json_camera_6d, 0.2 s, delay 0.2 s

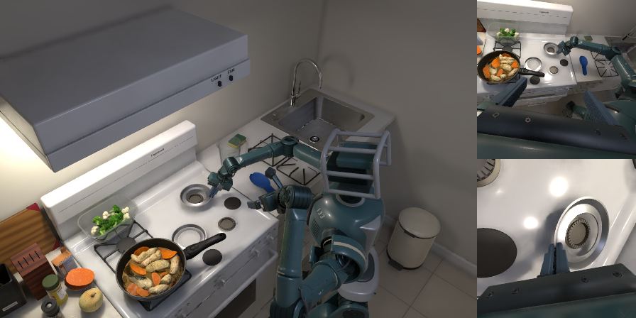R -130 172 1843, -46 69 56, -89 -33 -33, 2. L 90 124 1212, -33 11 94, 89 -31 35, 110. Base. Camera 2270, -1 -76 -65
{"right": {"position": [-0.130, 0.172, 1.843], "rotation": [0.046, 0.645, -0.763, -0.885, -0.327, -0.330], "gripper": 0.002}, "left": {"position": [0.090, 0.124, 1.212], "rotation": [-0.328, -0.945, -0.009, 0.885, -0.311, 0.346], "gripper": 0.110}, "base": [0.000, 0.000, 0.000]}

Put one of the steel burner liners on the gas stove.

{"right": {"position": [-0.137, 0.186, 1.858], "rotation": [0.046, 0.651, -0.758, -0.883, -0.328, -0.336], "gripper": 0.000}, "left": {"position": [0.091, 0.124, 1.212], "rotation": [-0.328, -0.945, -0.009, 0.885, -0.310, 0.346], "gripper": 0.110}, "base": [0.000, 0.000, 0.000]}
